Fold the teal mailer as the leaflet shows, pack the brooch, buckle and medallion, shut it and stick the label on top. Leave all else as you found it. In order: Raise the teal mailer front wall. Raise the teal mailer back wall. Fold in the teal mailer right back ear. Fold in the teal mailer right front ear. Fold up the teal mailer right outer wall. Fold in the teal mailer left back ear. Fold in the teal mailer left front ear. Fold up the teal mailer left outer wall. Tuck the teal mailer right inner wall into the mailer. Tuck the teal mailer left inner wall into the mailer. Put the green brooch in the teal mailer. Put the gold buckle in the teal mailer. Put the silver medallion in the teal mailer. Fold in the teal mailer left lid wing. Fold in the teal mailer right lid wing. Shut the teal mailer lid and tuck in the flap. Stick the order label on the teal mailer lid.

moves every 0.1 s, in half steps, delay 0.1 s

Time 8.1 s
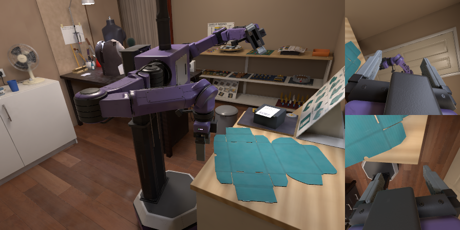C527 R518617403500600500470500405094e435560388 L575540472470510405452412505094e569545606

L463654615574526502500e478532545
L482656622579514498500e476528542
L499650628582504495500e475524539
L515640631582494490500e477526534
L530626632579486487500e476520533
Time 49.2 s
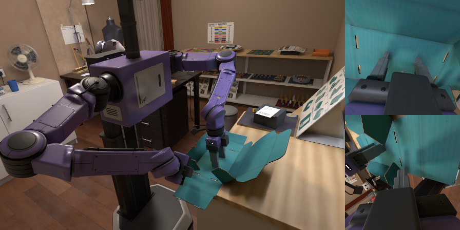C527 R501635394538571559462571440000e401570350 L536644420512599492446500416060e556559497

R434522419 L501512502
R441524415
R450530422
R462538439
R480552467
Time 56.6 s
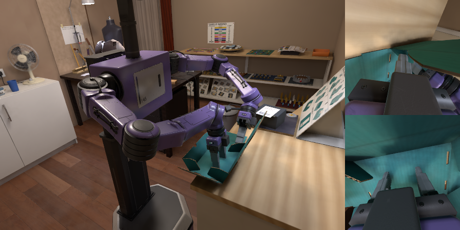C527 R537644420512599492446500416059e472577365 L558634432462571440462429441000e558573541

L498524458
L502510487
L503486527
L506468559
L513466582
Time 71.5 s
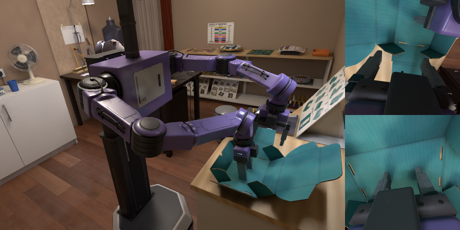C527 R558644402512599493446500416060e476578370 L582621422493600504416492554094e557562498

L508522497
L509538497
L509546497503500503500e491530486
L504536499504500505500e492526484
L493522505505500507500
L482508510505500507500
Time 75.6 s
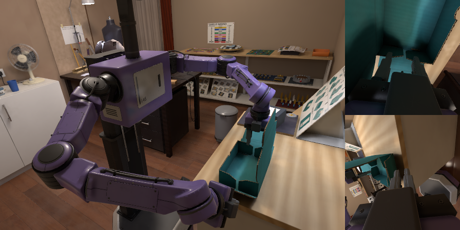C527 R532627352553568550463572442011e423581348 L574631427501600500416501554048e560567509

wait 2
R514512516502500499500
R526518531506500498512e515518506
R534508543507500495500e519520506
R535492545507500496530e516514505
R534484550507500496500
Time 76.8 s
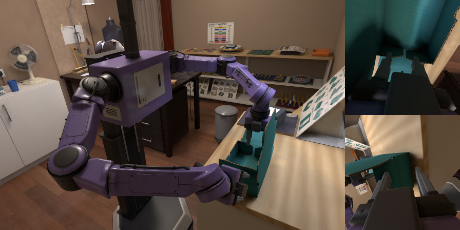C527 R545627371556563554465577446060e432585350 L574631427501600500416501554048e560567509

R533512546e529514509
R530516543e526512508 L499518504
R525520536
R518524528500500500495 L499518503
R512528515499502498500
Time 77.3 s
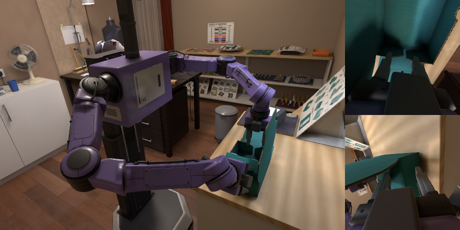C527 R551630380556563554465577446054e437588352 L574631427501600500416501554049e560567509

R503534501495506498489
R498530494488510496500
R495528493480514496492
R496520495472516499500
R497518499465518502497e491484493
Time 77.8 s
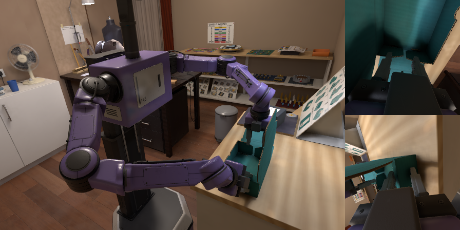C527 R551635380562566542463572441037e434587351 L574631427501600499416501554049e560567509

R497516499463518502500 L499518503
R499514498460516501500
R499512496460514501500
R499512496460514501495
R499514496460514501500
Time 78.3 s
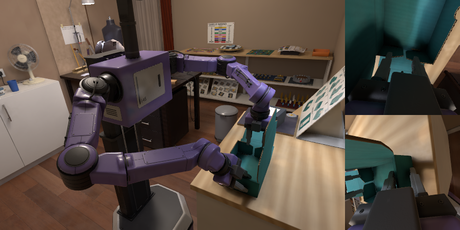C527 R551636381566574512455552428032e435585350 L574631427501600499416501554049e560567509

R499516496458512502496
R501516496460508505500
R501516496461506509500
R501512497460504512500e537514515
R502510499458504512500
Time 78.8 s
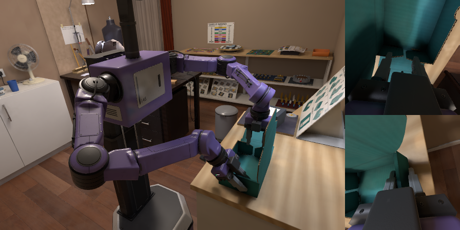C527 R551638381563576483448525418029e442587352 L574631427501600500416501554049e560567509

R502510499458502514500
R502508499462502513500
R501506497475502508500
R501506496489502504471
R499504490
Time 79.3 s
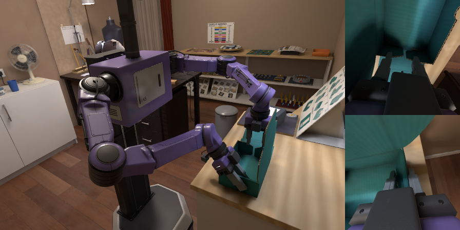C527 R551639382557574464446501416028e450589356 L574631427501600499416501554049e560567509

R496504489
R496502489 L499518503
R497502491
R500502494
hold
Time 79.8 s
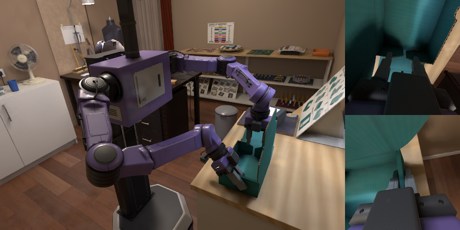C527 R550639380557574465446502416014e448588355 L574631427501600500416501554049e560567509

R500502494
hold
hold
hold
R501504497500500500504
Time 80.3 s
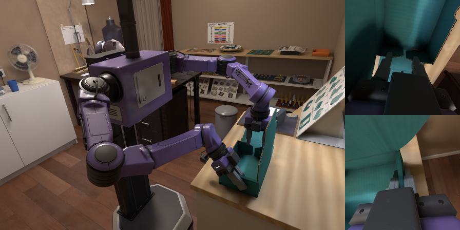C527 R550639380557574464446500416013e449588355 L574631427501600499416501554049e560567509

R501514497
R501526497
R501534497
R501534497501500502504
R501528497
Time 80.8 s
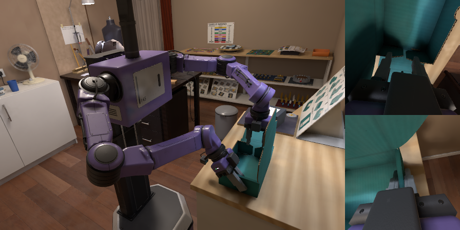C527 R550640380557574464446500416014e449588355 L574631427501600499416501554049e560567509

R501528497
R503530497
R503532497
R503532497
R503534497
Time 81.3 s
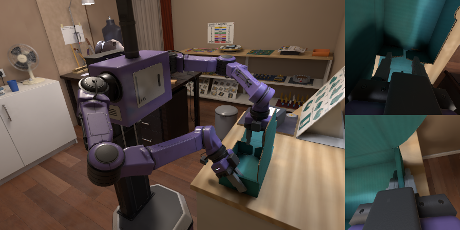C527 R550641380556575464446500416014e449588355 L574631427501600499416501554049e560567509

hold
hold
hold
hold
hold
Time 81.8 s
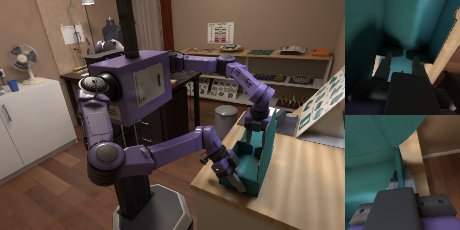C527 R550641380556575464446500416014e449588355 L574631427501600499416501554049e560567509

R503524497499500496490 L501496502
R503518497 L503474508
R502512495 L511446526501498502500
R502508495499502496500 L519428542499494503491e508470548
R502506495 L525442548495478510500
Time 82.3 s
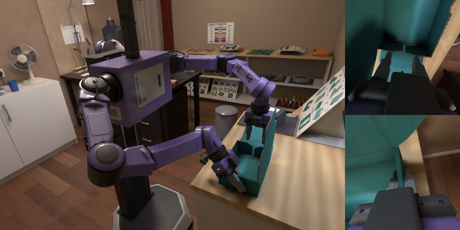C527 R550641380556575465446500416013e449588355 L575622432500600500415500553041e561562514

L530466543491460518496
L533486535489444525500
L536494530488436525496
L536498530486434526500e501508546
L536500530486434526496e498514549
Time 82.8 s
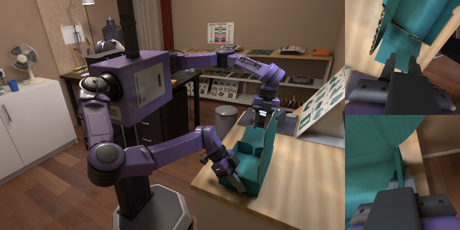C527 R550641380555575465446500416013e449588355 L583617440486598487402487514033e561561526

L535502528486434528500
L535502528486432528496
L535502528486432526500
R503506497 L534500531486432526496
L534500531486434526500e486514558
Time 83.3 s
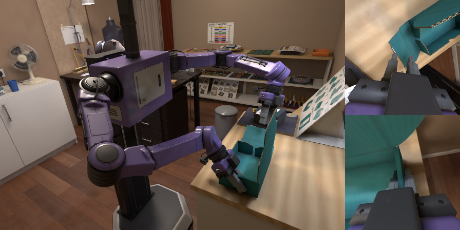C527 R550641380555575464446500416013e449588355 L591617447478591466414465464021e560563538

L535500528486434526496
L534502526486436526500
L532504525486438526496
L520520514489452518500
L509538501494468513500
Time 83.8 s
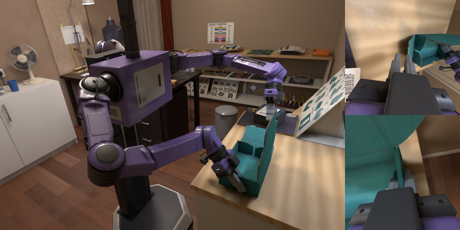C527 R550641380555575464446500416013e449588355 L598618453483582446450445433013e557565549

L497554486496486506500
L493560481
L493544486
L495520493
hold
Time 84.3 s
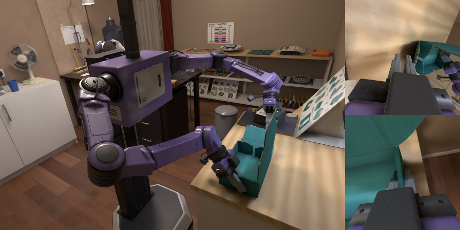C527 R550641380555575464446500416013e449588355 L597628451484581443455442431013e557568548

L500502500
Le500506500
hold
hold
hold
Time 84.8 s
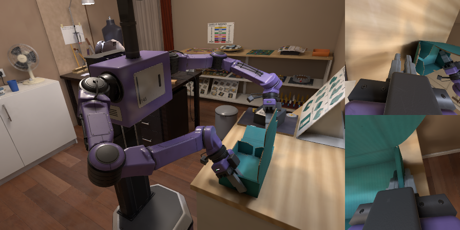C527 R550641380555575464446500416013e449588355 L597628451484581443455443431013e557569548

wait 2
L492510482490500508500
L479516465479500513512
L471504453472500518500
L470484451472500518529
L468478450477500514500
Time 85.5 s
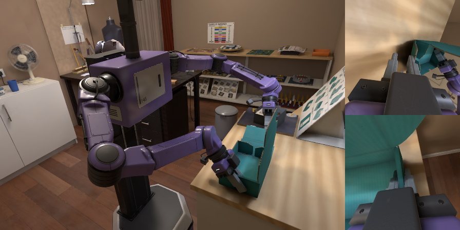C527 R550641380555575464446500416013e449588355 L593629445477571433461431439039e557572547

L467486446484500510510e500520487
L466496444
L466502444
L467506446
L468508450
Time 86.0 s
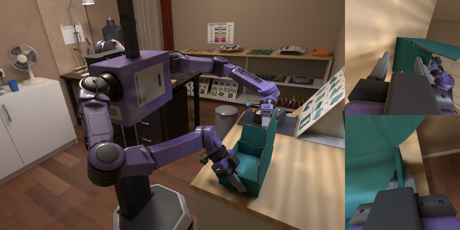C527 R550641380555575464446500416013e449588355 L585627432474563427465424446060e558575542

L471512453
L474516456
L479520463
L481524470500500500496
L490528484499496498500
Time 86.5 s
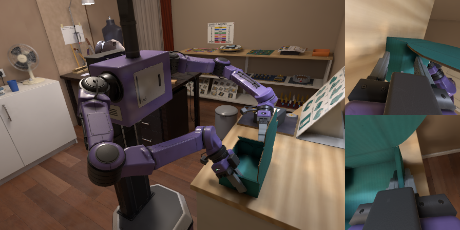C527 R550641380555575464446500416013e449588355 L579630423474563427465423446059e559576536

L499532498498494494488
L506528504500488487500
L504526507506486481492e499494515
L504518505512482473500e503472514
L501518504515482469497e507456502
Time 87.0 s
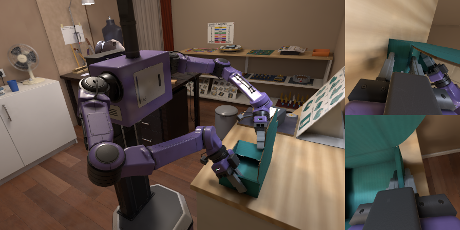C527 R550641380555575464446500416013e449588355 L578635422485565426463427443037e559575539

L501514502518484466500
L501514504518484466500
L501514504517486464500
L501514504517486464495
L503514503519486464500
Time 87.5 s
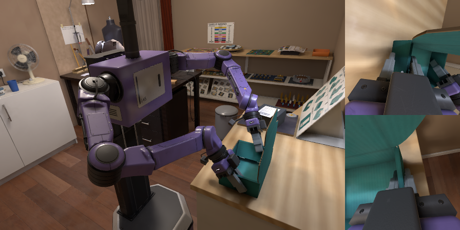C527 R550641380555575464446500416013e449588355 L578636422513574434453446430033e560564535

L504516505519488464496
L503514503522492465500
L503514503524494466500
L503512501527496467500
L504508499527496467500
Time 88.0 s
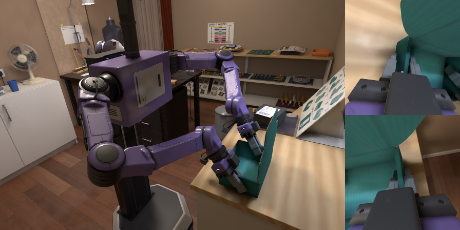C527 R550641380555575464446500416013e449588355 L577639423539576448447472420029e561565527

L501508497529498469500
L502506499528498471500e499500448
L502506499519498481500
L503504503509498490470
L506504506
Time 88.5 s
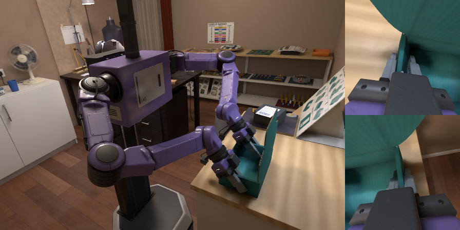C527 R550641380555575465446500416013e449588355 L577639422556574463446499416030e561564517

L507502508
L510502509
L506502506
L505502502
hold
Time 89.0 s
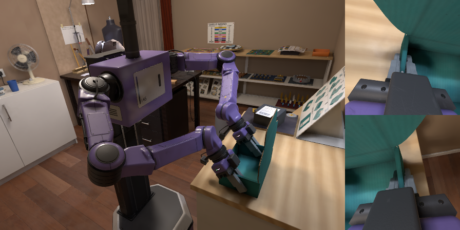C527 R550641380555575464446500416013e449588355 L578639423556574463446499416014e561564519

L504500501
L503500501
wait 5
L500500500
hold
hold
L502508499501500502504
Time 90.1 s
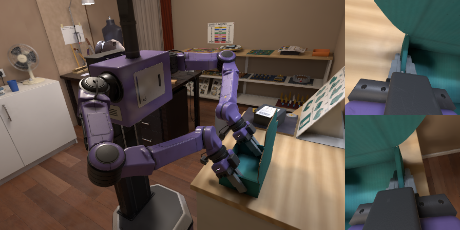C527 R550641380555575465446500416013e449588355 L578639424557574464446500416013e561564519

L502520499
L499528498
L500534500
L500532500501500502504
L502530499
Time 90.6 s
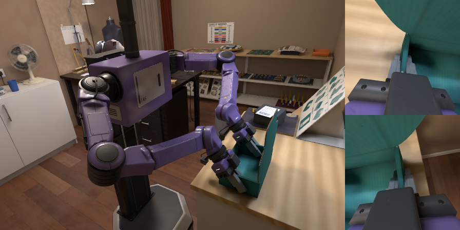C527 R550641380555575464446500416013e449588355 L578640424557574464446500416014e561565518

L502528499
L502528499
L502530499
L502532499499500498500
L504532499
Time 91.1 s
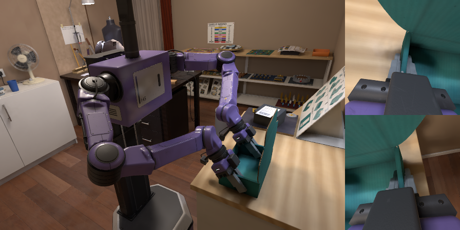C527 R550641380555575464446500416013e449588355 L578641424555575464446500416014e561565518

hold
hold
hold
R504504499 L504516499499500496490
R502496499499500498522 L502498499499500498521
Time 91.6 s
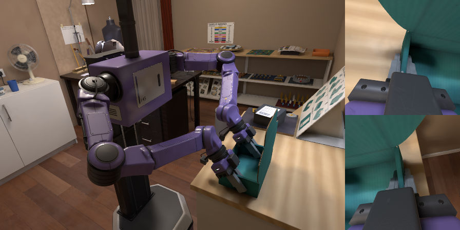C527 R549641380555575464445500416013e449588355 L578642424555576465446500416013e561564518

R493466504505500509500 L493468504505500509500
R482434510514500521504 L484434514511500519523
R475410515521500529500e511456488 L475412519517500526500e501442521
R471410514527502529500e509456490 L476412527519502530500
R478420503540506524500e498460488 L497432546518502528500
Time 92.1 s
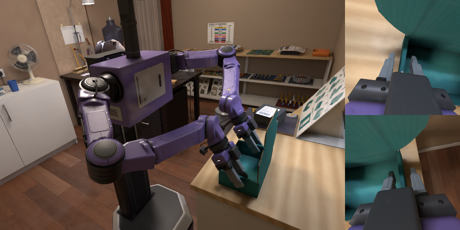C527 R546630382544585471445501416037e450581353 L575630426545584471446500416037e561555521

R488432489553512518503e485466486 L524454570514502523505
R494442477564516514500e474478486 L549476593513502519500
R497446472571520509500e470486487 L562486607512504515500
R497450467574522506500e466496488 L571492615511504513500
R499452466576522506500e474500492 L575494614511504513505
